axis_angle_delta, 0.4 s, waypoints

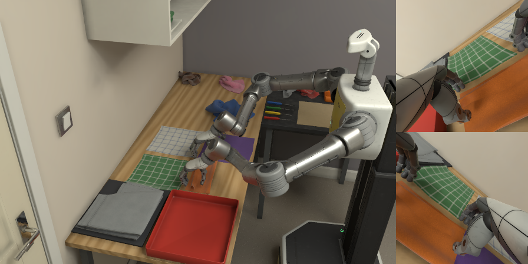R 719 -29 39, 0 0 -100, 100 0 0, 54, tips 13 16 134, 24 86 135, 7 85 135, -11 86 131. L 728 174 39, -1 0 -100, -100 0 1, 54, tips 13 -16 134, 25 -86 135, 7 -86 136, -12 -86 131. Base. Camera 493 1594 1195, 13 -84 -53, -99 -15 0

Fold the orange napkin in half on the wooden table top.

right position: -0.1 0.0 0.2; gripper: 5.3; thumb: 0.0 0.0 0.0; index: 0.0 0.0 0.0; middle: 0.0 0.0 0.0; ring: 0.0 0.0 0.0
left position: 0.0 0.0 0.2; gripper: 5.4; thumb: 0.0 0.0 0.0; index: 0.0 0.0 0.0; middle: 0.0 -0.1 -0.1; ring: 0.0 0.0 0.0
base: 0.0 0.0 0.0
